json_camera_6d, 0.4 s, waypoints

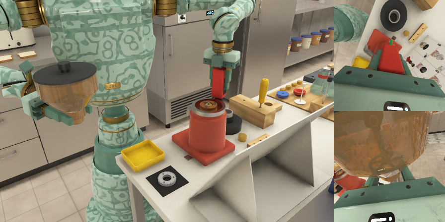R -209 7 609, 87 36 -34, -48 44 -76, 52. L 184 -92 905, 3 88 47, 82 25 -51, 42. Base. Camera 1374, -3 -87 -49
{"right": {"position": [-0.209, 0.007, 0.609], "rotation": [0.128, -0.823, -0.553, -0.483, 0.435, -0.760], "gripper": 0.052}, "left": {"position": [0.184, -0.092, 0.905], "rotation": [0.569, -0.403, 0.717, 0.821, 0.247, -0.514], "gripper": 0.042}, "base": [0.000, 0.000, 0.000]}

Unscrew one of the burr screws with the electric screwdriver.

{"right": {"position": [-0.210, 0.006, 0.609], "rotation": [0.127, -0.824, -0.552, -0.483, 0.435, -0.760], "gripper": 0.041}, "left": {"position": [0.195, -0.120, 0.909], "rotation": [0.571, -0.403, 0.715, 0.821, 0.248, -0.515], "gripper": 0.032}, "base": [0.000, 0.000, 0.000]}
